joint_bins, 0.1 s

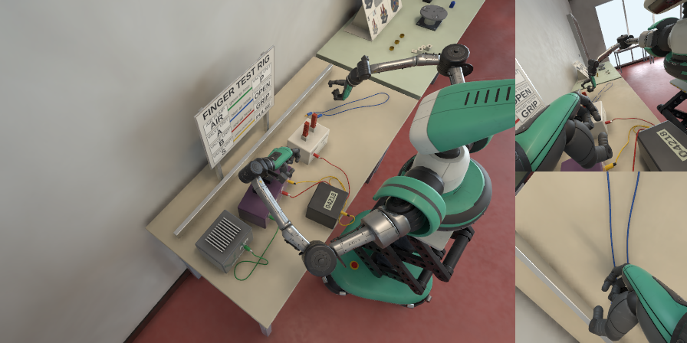R joints 119 61 -116 103 -100 55 29, 624 -270 103, 87 23 -44, -41 -17 -90, 16, tips 17 25 107, 18 68 108, 7 44 75, -10 40 66, -21 39 60. L joints 64 66 -32 91 -44 96 138, 436 261 242, -31 -40 -86, -21 91 -35, 11, tips 17 -28 106, 17 -66 108, 7 -44 74, -10 -40 66, -21 -39 60. Torso joints 193. Base. Camera 109 786 1185, 38 -38 -85, -76 -65 -5

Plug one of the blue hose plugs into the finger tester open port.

127 125 127 127 122 126 100 42 128 128 128 128 128 128 128 128 128 128 128 128 128 128 128 128 128 128 127 128 128 128 30 128 128 128 128 128 128 128 128 128 128 128 128 128 128 128 128 128 128 128
